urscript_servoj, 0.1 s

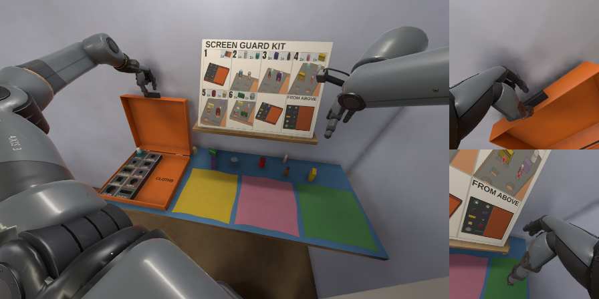R joints 141 40 -125 99 105 -47 77, 629 5 377, 0 0 -100, 100 0 0, 96, tips 17 -13 122, 29 106 124, 6 107 125, -18 107 121. L joints -42 107 34 50 -57 51 159, 493 732 372, 14 7 -99, -90 -40 -16, 19, tips 16 -21 124, 26 -71 125, 6 -44 75, -13 -41 66. Torso joints 666. Base. Head 35 42. Camera 119 48 628, 61 43 -67, 57 -82 0
servoj([2.4630, 0.6977, -2.1792, 1.7245, 1.8315, -0.8117, 1.3378]) # right
rq_move(0) # right
set_thumb([0.017, -0.013, 0.122]) # right
set_index([0.029, 0.106, 0.124]) # right
set_middle([0.006, 0.107, 0.125]) # right
set_ring([-0.018, 0.107, 0.121]) # right
servoj([-0.7392, 1.8718, 0.5912, 0.8810, -0.9918, 0.8834, 2.7812]) # left
rq_move(203) # left
set_thumb([0.016, -0.021, 0.124]) # left
set_index([0.026, -0.071, 0.125]) # left
set_middle([0.006, -0.044, 0.075]) # left
set_ring([-0.013, -0.041, 0.066]) # left
set_torso([0.666])
set_base([0.000, 0.000, 0.0000])
set_head([0.6105, 0.7329])

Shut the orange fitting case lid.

servoj([-0.7680, 1.9203, 0.5261, 0.8498, -0.8935, 0.8829, 2.7522]) # left
set_index([0.026, -0.070, 0.125]) # left
set_base([0.000, 0.000, -0.0001])
